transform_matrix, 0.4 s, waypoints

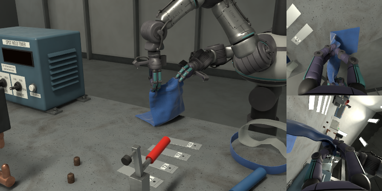R 215 295 1003, 3 98 -17, -47 16 87, 0, tips 0 -4 97, 8 2 98, -8 5 98. L 262 369 987, -2 1 -100, 81 -59 -2, 0, tips 0 6 97, 8 -1 98, -8 -2 98. Camera -191 1132 1272, 51 -79 -33, -84 -54 -2
right matrix: -0.881 -0.471 0.030 0.215 -0.054 0.164 0.985 0.295 -0.469 0.867 -0.170 1.003; gripper: 0.000; thumb: 0.000 -0.004 0.097; index: 0.008 0.002 0.098; middle: -0.008 0.005 0.098
left matrix: 0.587 0.809 -0.015 0.262 0.809 -0.587 0.009 0.369 -0.002 -0.018 -1.000 0.987; gripper: 0.000; thumb: 0.000 0.006 0.097; index: 0.008 -0.001 0.098; middle: -0.008 -0.002 0.098

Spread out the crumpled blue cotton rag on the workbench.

right matrix: -0.870 -0.492 0.019 0.209 -0.068 0.159 0.985 0.297 -0.488 0.856 -0.172 1.004; thumb: 0.000 0.013 0.088; index: 0.008 -0.013 0.090; middle: -0.008 -0.008 0.091
left matrix: 0.588 0.809 -0.006 0.257 0.809 -0.588 -0.002 0.371 -0.005 -0.004 -1.000 0.989; thumb: 0.000 -0.011 0.087; index: 0.008 0.012 0.090; middle: -0.008 0.012 0.090
